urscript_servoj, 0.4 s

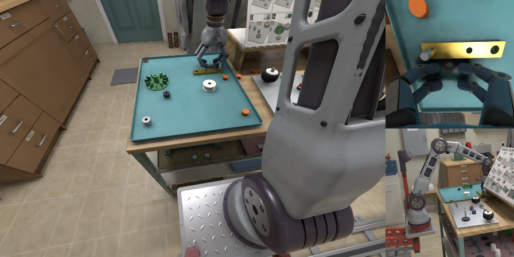R joints -1 23 96 0 61 -88, 866 11 9, -1 0 -100, 0 100 0, 31, tips 18 -25 131, 18 22 130, -18 22 130, -18 -22 130. Torso joints 156. Base. Camera 318 179 317, 57 -9 -81, -16 -99 0
servoj([-0.0217, 0.4090, 1.6750, -0.0054, 1.0664, -1.5437])
rq_move(192)
set_thumb([0.018, -0.025, 0.131])
set_index([0.018, 0.022, 0.130])
set_middle([-0.018, 0.022, 0.130])
set_ring([-0.018, -0.022, 0.130])
set_torso([0.156])
set_base([0.000, 0.000, 0.0000])

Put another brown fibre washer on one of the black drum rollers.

servoj([-0.0217, 0.4181, 1.6886, -0.0055, 1.0438, -1.5435])
rq_move(188)
set_index([0.018, 0.025, 0.131])
set_middle([-0.018, 0.025, 0.131])
set_ring([-0.018, -0.024, 0.131])
set_base([0.000, 0.000, 0.0001])
